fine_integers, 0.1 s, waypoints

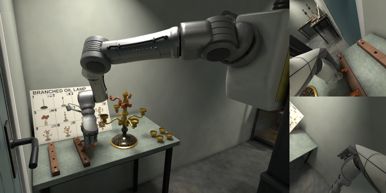R 585 -205 488, 0 -7 -100, 96 28 -2, 104, tips 9 -10 133, 25 112 135, 7 113 135, -11 113 131. L 492 568 52, 12 6 -99, 99 9 12, 0, tips 17 -40 134, 17 -59 135, 7 -47 75, -11 -44 66. Base. Camera -319 668 543, 86 -43 -28, -43 -90 5
58481,-20492,48778,18630,24774,-787,10370,876,-1000,13306,2488,11227,13491,651,11270,13534,-1136,11311,13134,49201,56808,5229,20780,22817,1922,0,1676,-3959,13392,1747,-5930,13527,673,-4701,7464,-1078,-4355,6618,0,0,0

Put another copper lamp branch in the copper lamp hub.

58468,-20489,48788,18742,24693,-658,10370,877,-993,13308,2491,11221,13493,655,11266,13535,-1140,11305,13136,49243,56748,6376,20783,22823,1913,0,1838,-5441,12873,2055,-4486,12924,673,-4701,7168,-1078,-4456,6318,47,38,3
